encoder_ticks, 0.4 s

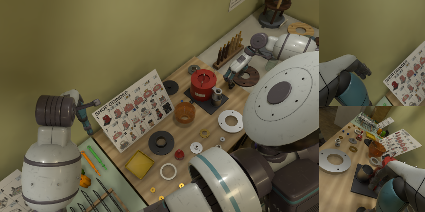R joints 70 71 -54 105 109 -68 -67, 594 -343 124, 2 1 -100, 2 100 1, 50, tips 22 23 153, 34 93 155, 9 93 155. L joints 32 83 33 124 86 -95 30, 517 479 509, 0 0 -100, -100 0 0, 119, tips 21 14 152, 30 -130 154, 6 -130 154. Torso joints 449. Base. Camera -4 361 1208, 51 -18 -85, -45 -89 -9
2849,2854,1438,3246,3285,1278,1285,50,22,23,153,34,93,155,9,93,155,2418,2988,2422,3457,3024,967,2387,119,21,14,152,30,-130,154,6,-130,154,449,0,0,2048

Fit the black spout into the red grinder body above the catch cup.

2835,2821,1431,3185,3261,1290,1284,50,22,23,153,34,93,155,9,93,155,2418,2987,2423,3458,3024,965,2387,119,21,14,152,30,-130,154,6,-130,154,449,0,0,2048
